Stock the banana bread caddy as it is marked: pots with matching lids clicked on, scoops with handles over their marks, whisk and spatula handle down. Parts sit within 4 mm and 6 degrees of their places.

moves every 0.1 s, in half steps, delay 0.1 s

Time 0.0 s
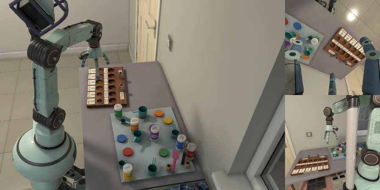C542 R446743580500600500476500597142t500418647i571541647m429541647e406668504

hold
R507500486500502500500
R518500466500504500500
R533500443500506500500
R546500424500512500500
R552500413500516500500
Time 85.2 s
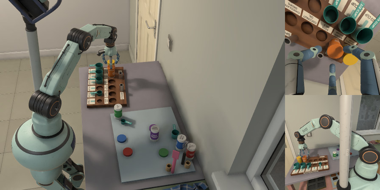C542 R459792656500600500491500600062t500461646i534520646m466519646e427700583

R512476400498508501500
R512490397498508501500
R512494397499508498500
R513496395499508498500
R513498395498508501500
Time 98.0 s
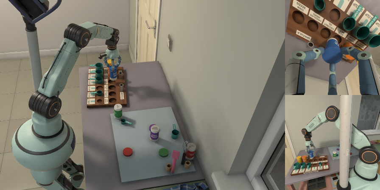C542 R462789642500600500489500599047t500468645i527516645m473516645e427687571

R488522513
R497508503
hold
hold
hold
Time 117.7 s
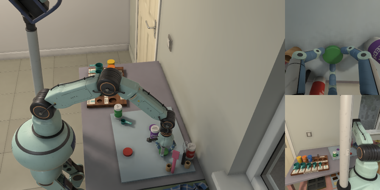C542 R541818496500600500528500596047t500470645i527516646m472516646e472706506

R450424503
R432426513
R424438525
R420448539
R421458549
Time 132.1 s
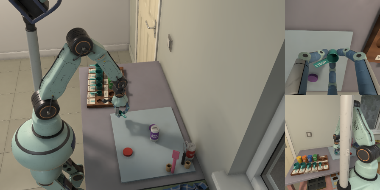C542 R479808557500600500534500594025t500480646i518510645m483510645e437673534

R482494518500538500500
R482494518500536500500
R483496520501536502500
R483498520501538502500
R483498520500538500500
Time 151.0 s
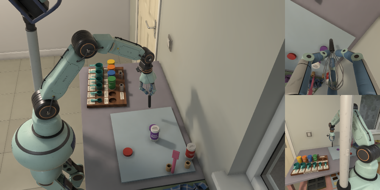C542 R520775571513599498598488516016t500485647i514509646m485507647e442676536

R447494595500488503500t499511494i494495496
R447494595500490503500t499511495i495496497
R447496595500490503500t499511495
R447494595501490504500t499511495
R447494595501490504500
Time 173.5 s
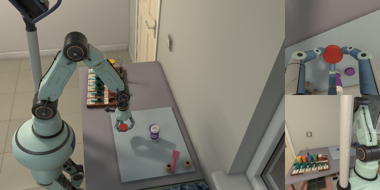C542 R485803528500600499563500578047t500470645i528516646m473515646e435669521

R475478603503470500500
R475480603503470500500
R475480603501470502500
R473480604501468502500
R475480603501470502500
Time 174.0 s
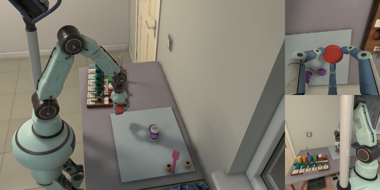C542 R478797555500600499538501592047t500470645i528516646m474516646e429667530

R475480603501472502500
R475482603503472500500
R475484603503472500500
R476488604501474502500
R475492603501476502500
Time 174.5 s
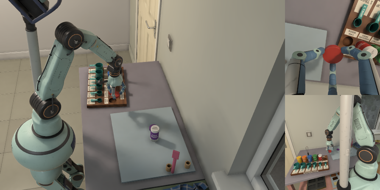C542 R471792583500600499512501599047t500470645i528516646m474516646e426668540

R473500601503478500500
R475508597503482500500
R481516577500490500500i464480478
R487518553
R494512526
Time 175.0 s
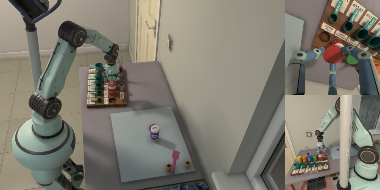C542 R464792609500600499494501600047t500470645i528516646m474516646e426674554

R498504507503500500500
R500500500
hold
R500502500
R503512500
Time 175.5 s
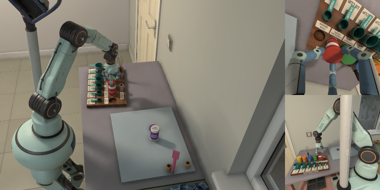C542 R463794613500600500494500600047t500470645i528516646m474516646e427676556

R506524500
R506528500
R502526499
R499516498
hold
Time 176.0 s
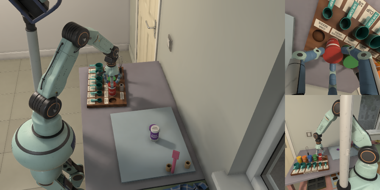C542 R464799613500600500494500600047t500470645i528516646m474516646e429678559

hold
hold
R500510500
R500522500
R501526502
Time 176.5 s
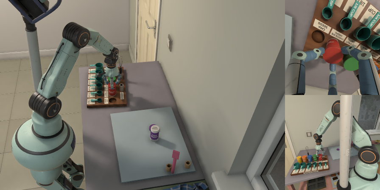C542 R464801613500600500494500600047t500470645i528516646m474516646e429679559

R500534500i465480479m534480479
R500534500
R500526500
R500508500
R500492500
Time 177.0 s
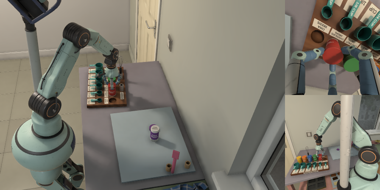C542 R464802613500600501494499600046t500470645i528516645m474515645e430679560

R500482500
R500476500
hold
R500494500
hold
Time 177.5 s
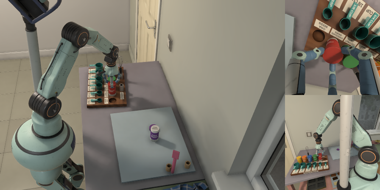C542 R464798613500600500494500600047t500469645i528516645m474515645e428678558

hold
R500512500
R500522500
R500518500
hold
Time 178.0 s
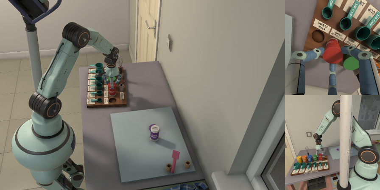C542 R464801613500600500494500600047t500469645i528516645m474515645e429679559

hold
hold
Rt500514495i481489493m518489493
Rt500499500i499500500m501500500
Rt500498500i502501500m498501500
Rt500496500i503502500m497502500
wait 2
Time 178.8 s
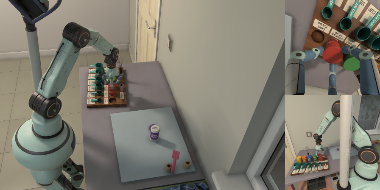C542 R464801613500600500494500600052t500466646i531517646m471517646e429679559

Rt500499500m498501500
Rt500498500m497501500
Rt500498501i501501501m497502501
hold
Ri501501501
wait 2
R502474499
R505448493500502500500
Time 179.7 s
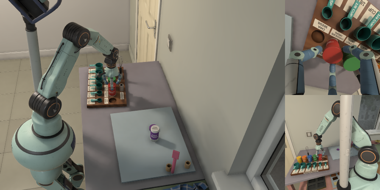C542 R464801613500600500494500600060t500462647i533519647m467519647e429679559

R527442469500510500500
R551454443500520500500t500497500i502501500m498501500
R567476425498524501500
R573500419498524501500t500498500
R573516419500524500500
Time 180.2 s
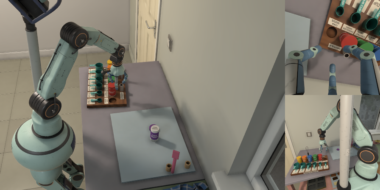C542 R475790600500600500508500600064t500460647i534520647m466520647e429673550

R573522419499526498500
R572526418499526498500
R573528419499524498500
R573530419499524498500
R572530421499526498500
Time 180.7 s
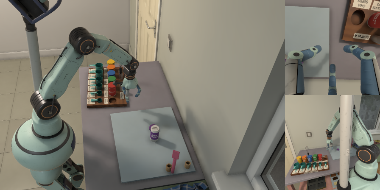C542 R495796578500600500531500595064t500460647i535520647m465520647e439676542

R572530421499526498500
R572530421500524500500
R570532419500522500500
R570534419499520498500
R569536423499518498500
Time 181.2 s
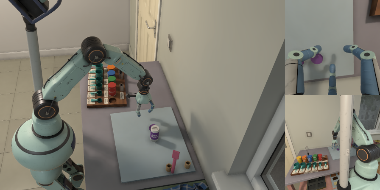C542 R515805556499600501552500586064t500460647i535520647m465520647e452684535

R567536427499516498500
R553532442
R537526458
R519514479
hold
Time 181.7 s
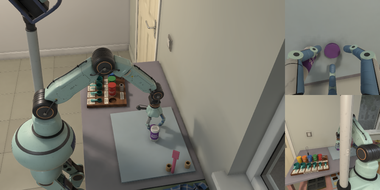C542 R529813540499600500559500581064t500460647i535520647m465520647e463694528

hold
hold
R503516503
R505532503
R503538503
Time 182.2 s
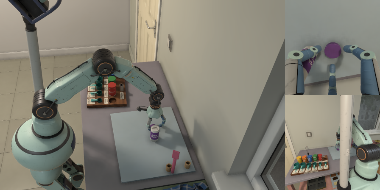C542 R529814540500600500559500581064t500460647i535520647m465520647e464695528

R501532502
R500520500
hold
R500500500
Rt500506500i495497500m505497500
Rt500512500i490494500m510494500
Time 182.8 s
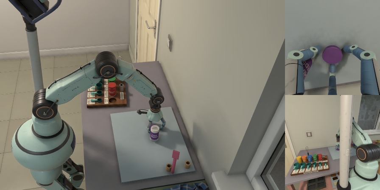C542 R530821541500600500559500581064t500460647i535520647m465520647e467699529

Rt500503500i498499500m502499500
Rt500509498i489493497m511493497
Rt500519493i476486489m524486489
Rt500530487i464479479m536479479
Rt500529486i465480479m536479478
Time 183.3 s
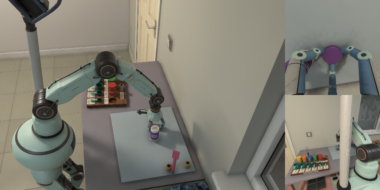C542 R530821541500600500559500581048t500468646i527515646m472516646e467699529

hold
hold
R500476500
R499448498i466481479
R499422496500498500500
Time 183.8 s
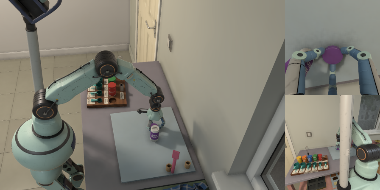C542 R530818541500600500559500581047t500470645i527515646m472517646e466698529

R498408491500496500500
R499402480500494500500
R500408466500492500500
R502434441498492501500
R504466421500492503500
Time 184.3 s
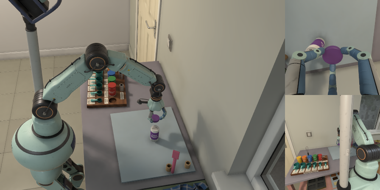C542 R530794535501600500555500584047t500470645i527516646m472517646e457686525

R503496429
R503510448500498500500
R501510473
hold
hold
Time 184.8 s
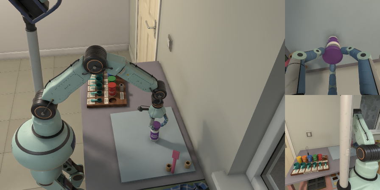C542 R530793521500600500552500585047t500470645i527516646m472517646e456684518

hold
R498514504
R497526505
R498532504
R501528502
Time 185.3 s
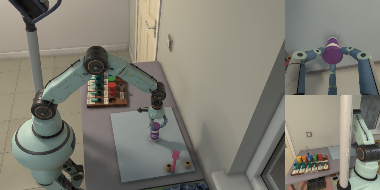C542 R530796522500600500552500585047t500470645i527516646m472517646e457685518

R500518500t500527488i465482479
hold
hold
R500510500
R500522500
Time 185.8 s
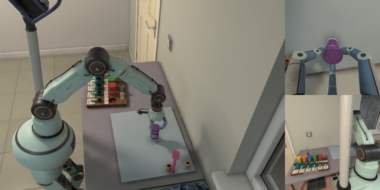C542 R530800522500600500552500585047t500470646i526516646m472516646e458687518

R500526500
R500534500
R500532500t500527487i467480480
R500528500
R500510500
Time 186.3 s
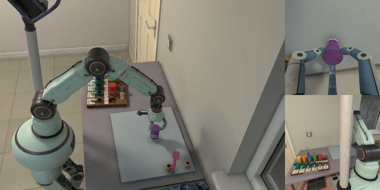C542 R530801522501600500552499585046t500470645i526516645m472516645e459688518

R500492500
R500476500
R500464500
R500472500
hold
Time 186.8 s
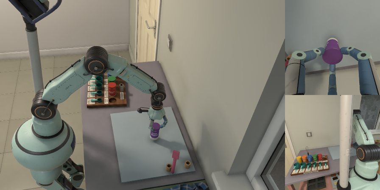C542 R530796522500600500552500585047t500470645i527515645m472516646e457686518

hold
hold
R486488517500498500500
R470476536500494500500
R452468554500488500500
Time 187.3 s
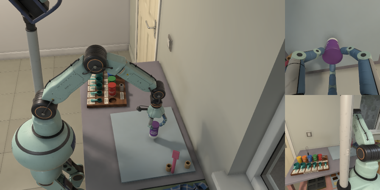C542 R528794524500600500551500586047t500470645i527515645m472516646e456684519

R441470566500486500500
R434474574500482500500
R433482578501480502500
R432490581501478502500
R433494578500478503500
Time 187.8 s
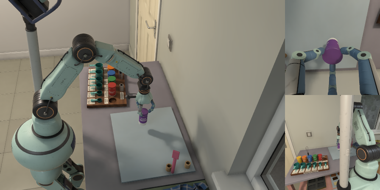C542 R511787543500600500537500593047t500470645i527515645m472516646e444675525

R431496580500476500500
R433498578500476500500
R433500578501476502500
R433502578501476502500
R433502578501476502500
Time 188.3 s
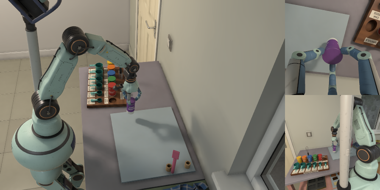C542 R493787564501600500515500599047t500470645i527515645m472516646e434670532

R431502580501478502500
R433506578501480502500
R433508578501480502500
R434516577501482502500
R436520573501484502500
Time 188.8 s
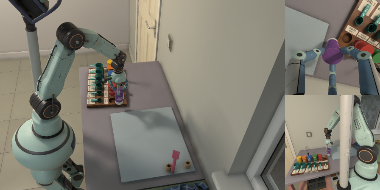C542 R474788586500600500495500600047t500470645i527515645m472516646e427669540

R451522557
R467520539
R484512519
R494504505
hold
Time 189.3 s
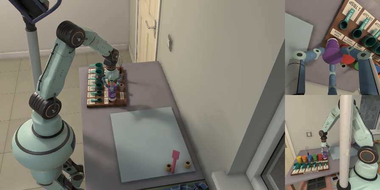C542 R465793597500600500490500600047t500470645i527515645m472516646e425671547

hold
R503518500t500527488i465481480m535478479
R504536502
R503542503
R501536502
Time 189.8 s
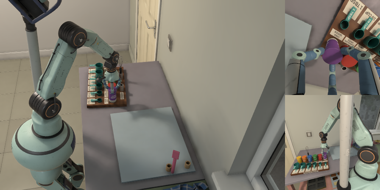C542 R465798597500600500490500600047t500470645i526516645m471516646e427672549

R499522498
hold
R500504500
hold
Rt500521492i474484487m529484486
Rt500507498i490494497m511494497
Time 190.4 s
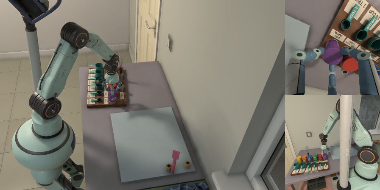C542 R465802597500600500490500600047t500469645i526516645m471516646e429674551

Rt500499500i501500500m499500500
Rt500497500i502502500m497501500
Rt500496500i503503500m496502500
hold
hold
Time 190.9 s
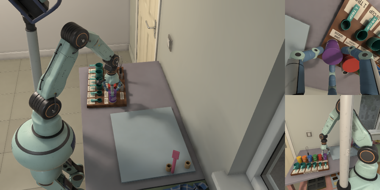C542 R465802597500600500490500600054t500465645i529518646m468517646e429674551

R500500500t500498500i503501500m499501500
Rm499501500
Rt500498501i503501501
Rt500498501m499501501
hold
Ri501500500
R500496500
R500474500
R503448495
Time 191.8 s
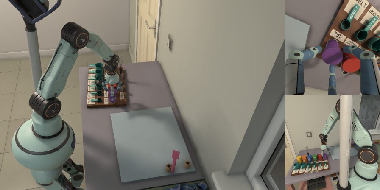C542 R465802597500600500490500600062t500461646i534520647m466519647e429674551

R519434470500504500500
R537434442500508500500t500505500i495497500m505498499
R552446422500508500500i491495500
R557464412499510498500t500505500i496497500m505497500
R557476410497510500500t500505500i496497500m504498500
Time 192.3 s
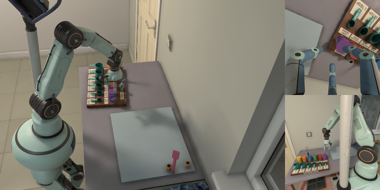C542 R472786586500600501494499600055t500465646i530518647m469518646e425668540

R558478411498510501500t500505500i497498500m504498500
R560482410500510500500t500501500i498499500m501499500
R561484406499512498500t500507498i489494497m510494497
R560484407497512500500t500501500i499500500m502499500
R560484407497512500500t500507498i492496497m508495497
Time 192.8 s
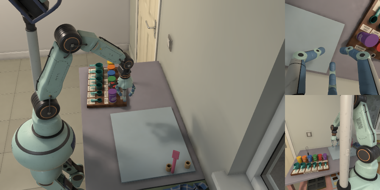C542 R486781564500600501503499600045t500470646i526515646m473516646e426666529

R560484407499512498500t500498501i504502501m498502501
R560484407499512498500
R558486408499512498500
R561486408497512500500m498501501
R561486408497512500500
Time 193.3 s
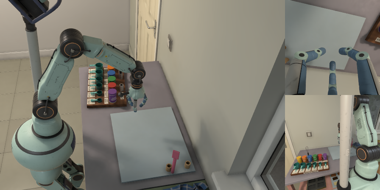C542 R504776537500600501516499599040t500471646i524514646m476514646e432667522

R560486407499512498500
R560484407499512498500
R558484408499512498500
R560486410499510498500
R560488410500510500500
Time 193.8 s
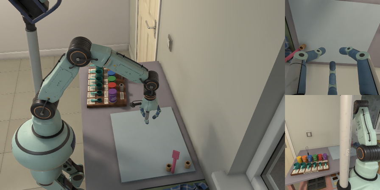C542 R521772511500600500527500596042t500471646i525514646m475515646e442673514

R560488407500510500500
R560490407497510500500
R560490407497510500500
R561494408499508498500
R563502410499508498500
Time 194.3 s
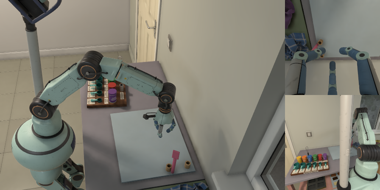C542 R537769486499600500535500594042t500471646i525514646m475515646e455684503

R559512415499506498500
R551518433
R536518453
R519510476
hold
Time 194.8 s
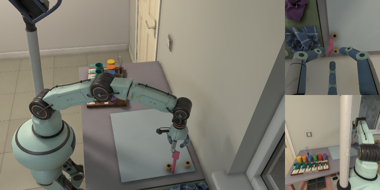C542 R551772467500600500539500592042t500471646i525514646m475515646e468704492

hold
R501500502
hold
hold
R500520500
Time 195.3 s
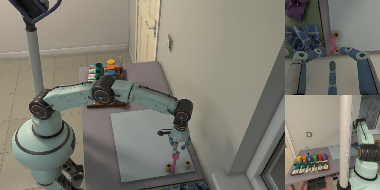C542 R552772466500600500539500592042t500471646i525514646m475515646e469705492

R500542503
R500558503
R501564502
R500568500
R500566500
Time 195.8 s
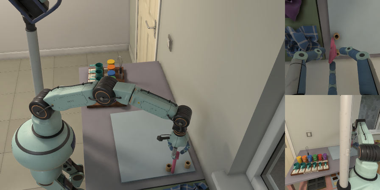C542 R552784466500600500539500592042t500471646i525514646m475515646e470707492

R500556500
R500544500
R500524500
hold
R500500500
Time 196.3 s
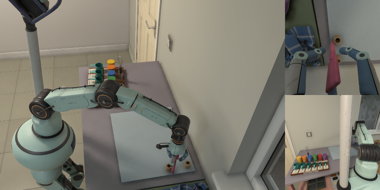C542 R552797466500600500539500592042t500471646i525514646m475515646e472711491

Rt500505500i496498500m504497500
hold
hold
Rt500505500i496498500m504498500
Rm504498500
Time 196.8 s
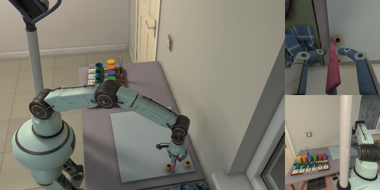C542 R552797466500600500539500592034t500476646i522512646m478512647e472711491

Rt500505500i497498500m504498500
Rt500505500i496498500m504498500
Rt500505500m504498500
Rt500505500i496498500m504498500
Rt500505500i496498500m504497500
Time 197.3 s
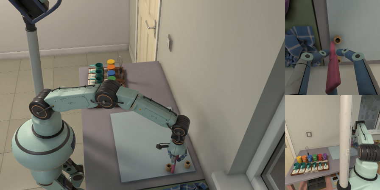C542 R552797466500600500539500592020t500484646i517510646m484509647e472711491

Rt500505500i496498500m504497500
Rt500505500i496498500m505497500
Rt500503498i496497498m505497497
Rt500510494i487492492m514492491
Rt500516490i479487486m522487485
